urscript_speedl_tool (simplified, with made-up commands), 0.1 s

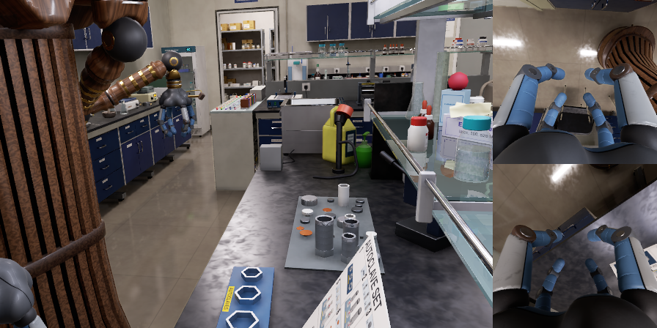R -315 385 390, 0 100 1, 100 0 -2, 73, tips 0 -46 179, 46 0 179, 0 47 179, -46 0 179. L -295 321 1655, 0 100 1, 61 1 -79, 59, tips 0 40 179, 39 0 178, 0 -39 178, -39 0 178. Base. Camera 606, -1 27 96, 100 4 0

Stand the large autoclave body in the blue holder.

right: speedl(in_tool([0.000, 0.000, 0.000, 0.00, 0.00, 0.00]), a=5)
right: rq_move(160)
right: set_thumb([0.000, 0.000, 0.000])
right: set_index([0.000, 0.000, 0.000])
right: set_middle([0.000, 0.000, 0.000])
right: set_ring([0.000, 0.000, 0.000])
left: speedl(in_tool([0.000, 0.000, 0.000, 0.00, 0.00, 0.00]), a=5)
left: rq_move(177)
left: set_thumb([0.000, 0.000, 0.000])
left: set_index([0.000, 0.000, 0.000])
left: set_middle([0.000, 0.000, 0.000])
left: set_ring([0.000, 0.000, 0.000])
set_base([0.016, 0.199, 0.20])
